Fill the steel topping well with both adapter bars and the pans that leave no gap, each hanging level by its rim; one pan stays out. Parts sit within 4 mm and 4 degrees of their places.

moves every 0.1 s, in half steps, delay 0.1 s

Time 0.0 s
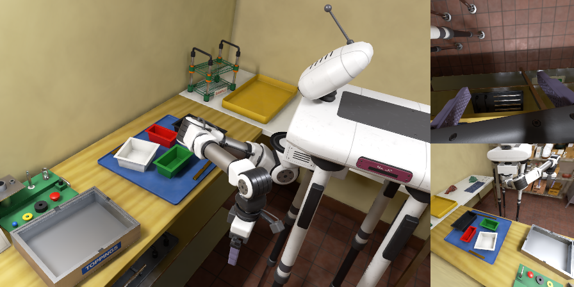C535 R541697407499600501463500407110e501660485

hold
B505502500
B517507500
B532514499
B543518499
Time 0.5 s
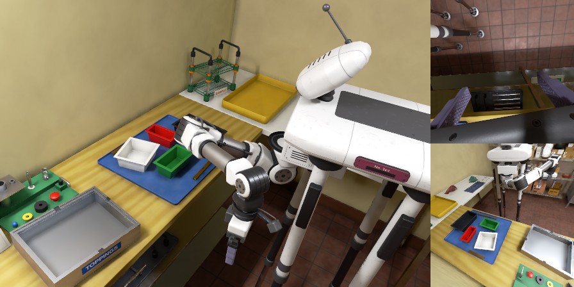C535 R535697407499600501463500407110e495660485

B546520499
B540517500
B527512500
B512505500
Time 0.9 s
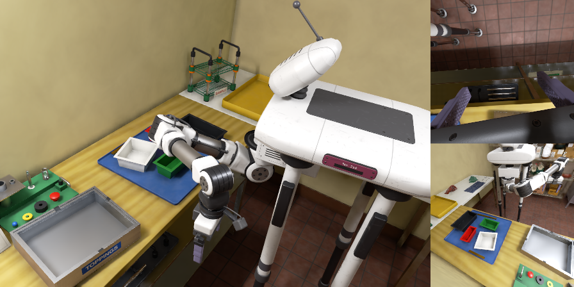C535 R515698407500600501463501407110e477660485

hold
hold
hold
hold
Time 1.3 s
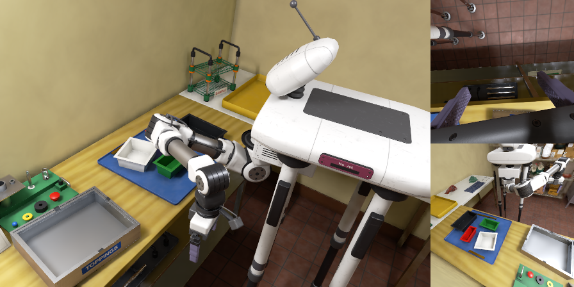C535 R516697407499600501463500407110e476660485

hold
hold
R491504525500502500460
R479510552500504500460
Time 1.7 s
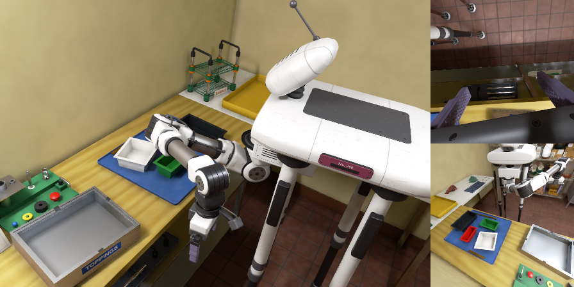C535 R515698408499600501462500407110e476660487

R467516581500508500460
R463518599500514500500
R459520608500522500460
R459520608502528500460
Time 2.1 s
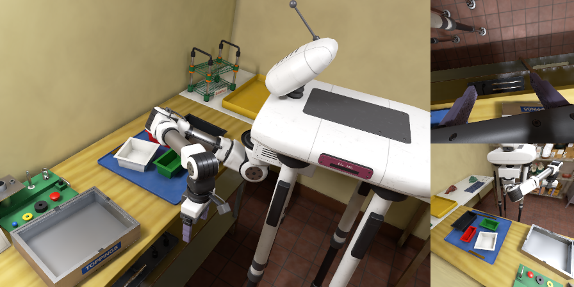C535 R508701427499600500453500412073e474665508

R457520608502534500460e525510632
R457520608502536500469e544496640
R459520608500536500500e553504634
R459520608500536500500e557518625
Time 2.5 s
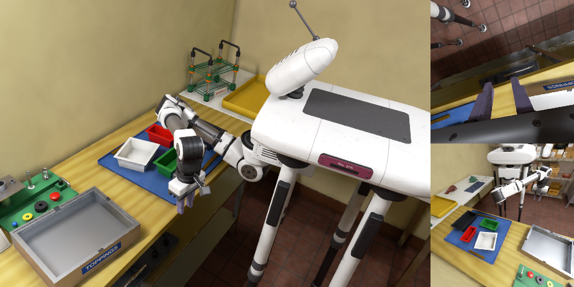C535 R499705450500600500433500426028e481667536

R457520608500536500500e577504622
R457520608502536500500e585502616
R461520609502536500500e587514604
R465520610500536500500e602506596
